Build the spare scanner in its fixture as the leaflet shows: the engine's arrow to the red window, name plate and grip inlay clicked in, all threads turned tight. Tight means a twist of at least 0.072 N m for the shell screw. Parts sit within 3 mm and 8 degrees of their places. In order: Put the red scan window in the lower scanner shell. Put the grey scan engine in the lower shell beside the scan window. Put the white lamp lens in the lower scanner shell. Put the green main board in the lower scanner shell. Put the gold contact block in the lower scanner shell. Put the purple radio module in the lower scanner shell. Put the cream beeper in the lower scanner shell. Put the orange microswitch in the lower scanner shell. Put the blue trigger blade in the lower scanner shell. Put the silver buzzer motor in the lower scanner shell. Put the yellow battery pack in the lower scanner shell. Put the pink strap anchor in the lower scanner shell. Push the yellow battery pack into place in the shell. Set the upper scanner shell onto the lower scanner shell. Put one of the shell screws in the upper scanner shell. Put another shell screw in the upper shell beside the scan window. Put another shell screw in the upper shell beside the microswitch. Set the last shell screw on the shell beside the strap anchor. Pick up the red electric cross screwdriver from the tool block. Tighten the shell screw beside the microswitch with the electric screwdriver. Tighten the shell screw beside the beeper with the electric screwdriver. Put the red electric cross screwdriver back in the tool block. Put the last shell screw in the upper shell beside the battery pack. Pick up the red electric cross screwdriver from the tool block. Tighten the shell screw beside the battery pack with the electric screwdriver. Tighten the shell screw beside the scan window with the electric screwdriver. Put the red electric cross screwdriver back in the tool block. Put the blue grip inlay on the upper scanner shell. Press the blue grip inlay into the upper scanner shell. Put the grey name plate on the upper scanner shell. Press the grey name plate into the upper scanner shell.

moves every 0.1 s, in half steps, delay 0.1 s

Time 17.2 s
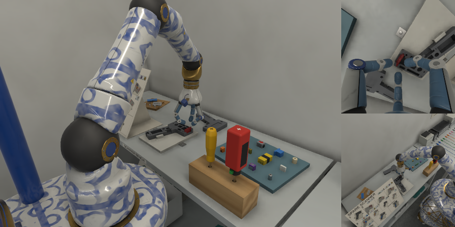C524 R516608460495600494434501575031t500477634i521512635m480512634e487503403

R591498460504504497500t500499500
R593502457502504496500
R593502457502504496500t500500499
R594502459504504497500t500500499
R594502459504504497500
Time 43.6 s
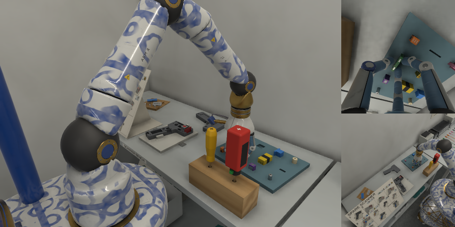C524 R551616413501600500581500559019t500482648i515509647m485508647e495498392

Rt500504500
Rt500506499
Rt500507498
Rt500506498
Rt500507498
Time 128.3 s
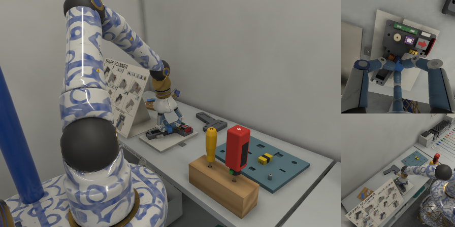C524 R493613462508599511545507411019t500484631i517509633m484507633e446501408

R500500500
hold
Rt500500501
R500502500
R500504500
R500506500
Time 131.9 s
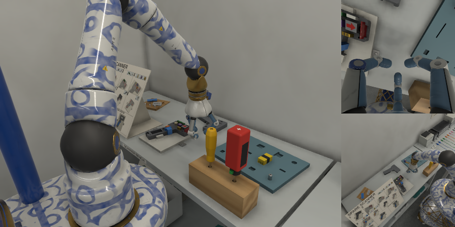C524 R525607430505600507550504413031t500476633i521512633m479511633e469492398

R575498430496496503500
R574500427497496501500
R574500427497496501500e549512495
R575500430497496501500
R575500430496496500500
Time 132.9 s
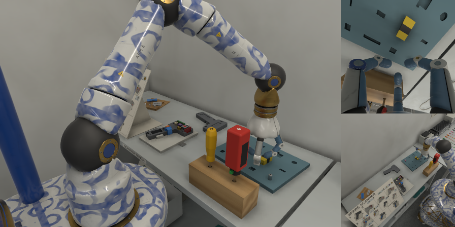C524 R563608393500600501556501417031t500476633i521512633m479511633e496499392

R522534478
R505528494
R498516499
R500504500
hold
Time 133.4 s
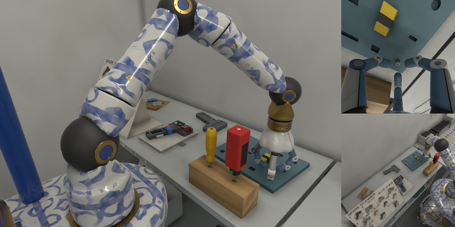C524 R569615387500600500557500418031t500476633i521512633m479511633e503504392

hold
hold
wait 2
R500508500t500506500i495497499m505498499
R498514499
R498516499i495497500m505497500
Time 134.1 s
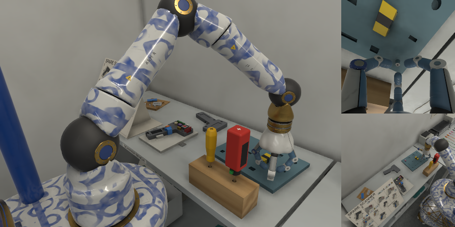C524 R569616387500600500557500418027t500479633i519510633m481511633e504505392

R498514499t500504497i494497496m506496496
R500508500t500500501i499500500m501499500
Rt500502499i495498498m504498498
Rt500506497i491495495m509495495
Rt500500501i501501501m499501501
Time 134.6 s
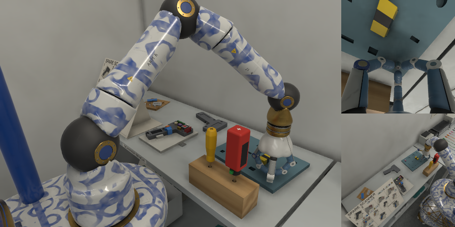C524 R569618387500600500557500418015t500484632i513508631m487507631e505506393

hold
hold
Rm496502503
Rt500499500m497502503
Rm497502503
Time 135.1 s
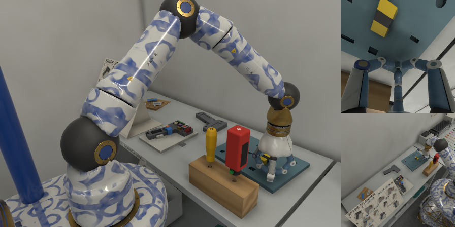C524 R569618387500600500557500418017t500483633i514509632m487508631e505506392

Rt500506499i496497500m502499502
Rt500506500
Rt500505500m503498502
Rt500505500i496498500m502498502
Rt500505500i496498501m502499502
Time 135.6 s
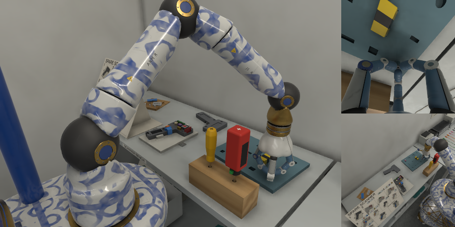C524 R569618387500600500557500418007t500488633i511506632m491505631e505506393

Rt500505500m503499502
Rt500499500i500499500m503498502
Rt500499499i500500499m503498501
Rt500501499i498499499m501499501
Rt500505498i495497497m501500499
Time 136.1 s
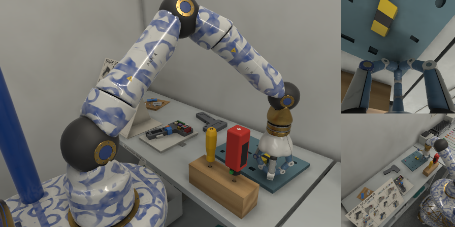C524 R569618387500600500557500418002t500490633i509505633m494503631e504506392

Rt500507496i492496495m503499497
hold
R500494500m503498498
R500476500t500505497i494496496
R491456509500502500500t500503498i497498497m502498499
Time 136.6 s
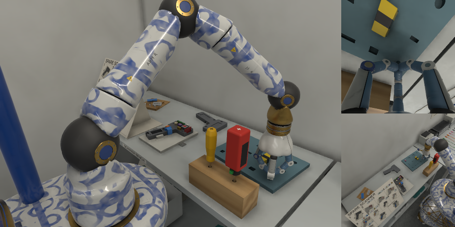C524 R569617387500600500557500418000t500493632i507505632m494504631e504505392

R471440526i496497497m503498498
R453444546499502502500t500504498
R437470560499504502500t500504497i495497496m504498497
R428488569499504502500e437482523
R424494572499504502500
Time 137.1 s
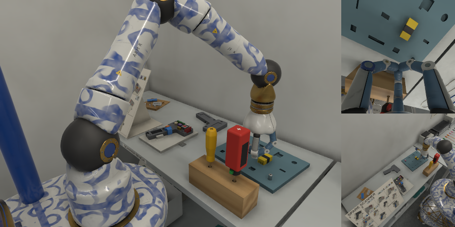C524 R555605400500600500555500416000t500493632i507505632m494504631e488496394

R426496573499504502500t500503499i497497498m502498499
R423498574500504500500t500502499i498498499m501499500
R426496573500504500500
R425496570501504503500
R424496572501504503500i497498498m502499499
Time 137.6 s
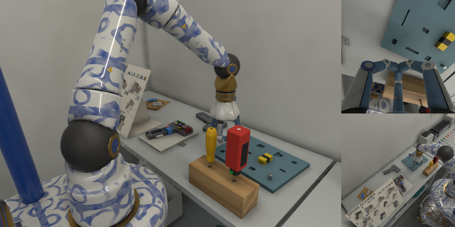C524 R535604421500600500551500414000t500493633i507505633m494504632e473494398

R425496570
R425496570500504500500
R424496572
R423496574499504502500e453510519
R426496573501504503500e454514520
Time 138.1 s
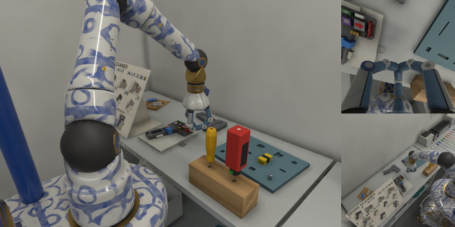C524 R517603438500600500549500413000t500493633i507505633m494504632e463494400

R426498573502504501500
R425498570500504500500
R425496570500504500500
R426496573502504501500
R436508562
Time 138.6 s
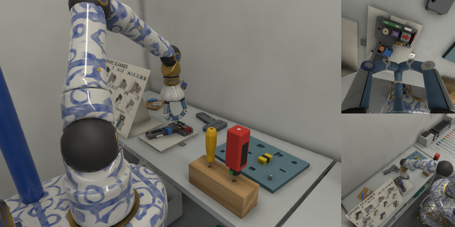C524 R496602459501600500545500411000t500493633i507505633m494504632e451498405

R455530540499502502500
R475540523
R491536509
R500524500
hold
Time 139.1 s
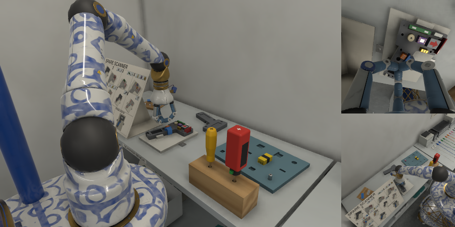C524 R488610467500600499544499410000t500493633i507505633m494504632e446505412

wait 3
R500500500
hold
hold
R513498487i498498498m501499499
R529498472t500497499i502501499m497501500
R550498453503498499500t500492500i506503500m493504501
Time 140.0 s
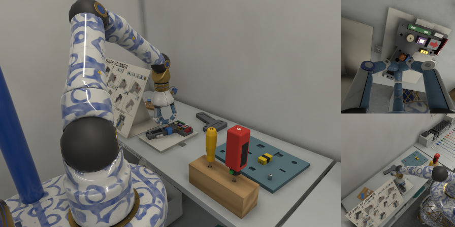C524 R490610465500600500544500410000t500493633i507505633m494504631e448504411

R565496436503496499500t500490500i508504500m491505501
R573496429500496500500m493504501
R575496430498496499500
R576496428498496499500
R574496427500496500500e538488486
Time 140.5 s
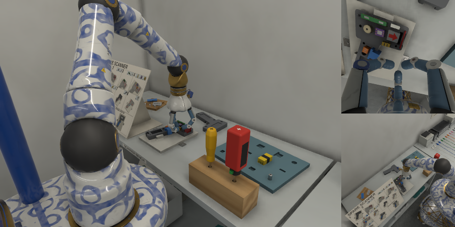C524 R506610449500600501547501412018t500482633i515508633m485509632e457498406

R577496426500496500500
R576496428498496499500
R576496428498496499500
R574498427500496500500
R575496425500496500500
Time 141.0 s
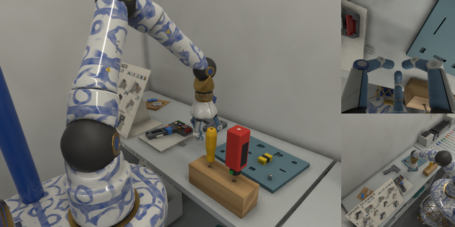C524 R526609429500600500550500414020t500482633i515509633m485509633e469496402

R577496426499496497500
R575496430499496497500
R573498429500496500500
R574498427500496500500
R576496428
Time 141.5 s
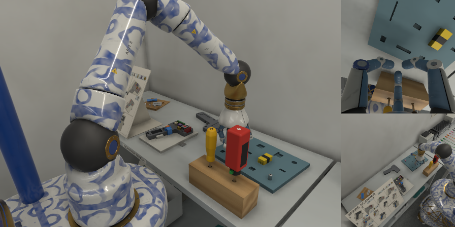C524 R547608409499600500554501416020t500482633i515509633m485509633e484496397

R576496428501496498500
R573500429
R558514442498498499500
R543528459498498499500
R524534478501498498500
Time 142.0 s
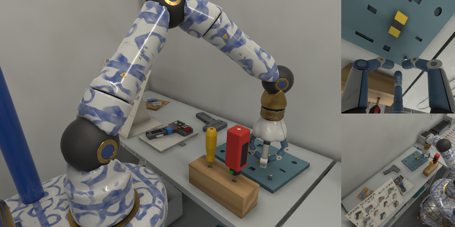C524 R566609390499600500556501417020t500482633i515509633m485509633e499501391

R508528493
R498516499
hold
hold
hold
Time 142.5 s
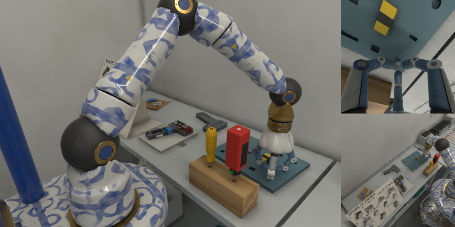C524 R569615387500600501557501418020t500482633i515509633m485509633e504504391

hold
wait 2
R500508500
R500516500
R501518503e505514512
R501514503
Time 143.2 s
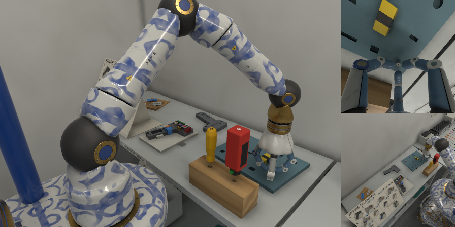C524 R569616387500600500557500418020t500482633i515509633m485509633e504505391

R500508500498500499500
hold
R500500500
hold
Rt500503500i497499500m502499500
Rt500506500i496498500m504497500
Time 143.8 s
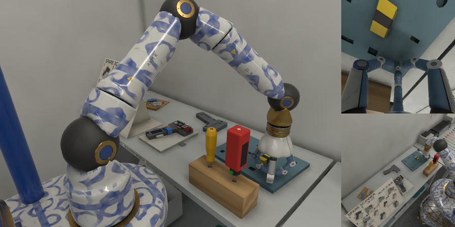C524 R569619387500600500557500418020t500482633i515509633m485509633e505506393

Ri496498500
Rt500505500i496497500m504497500
Rt500505500i496497500m505498500
Ri496497500m505498500
Rt500500499i499500499m501500499
